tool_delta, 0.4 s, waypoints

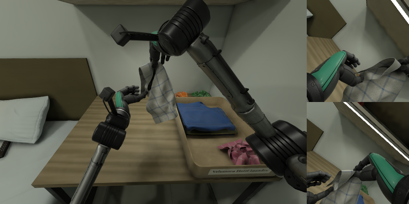R 4 106 415, -8 82 56, -12 -57 81, 0, tips 16 39 126, 22 50 125, 8 50 126, -13 47 122, -28 49 109. L -51 217 418, 68 0 73, 73 -1 -68, 35, tips 15 -22 124, 21 -72 125, 4 -72 125, -12 -72 122, -28 -74 109. Base. Head 0 24. Camera 1295, 0 54 84, 100 0 0

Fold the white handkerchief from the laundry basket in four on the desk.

R500500500500500500501t504542477i496477489m496487493r500500500l500500500 L500500500500500500500t500500500i500501500r500500500l500500500 B500500500
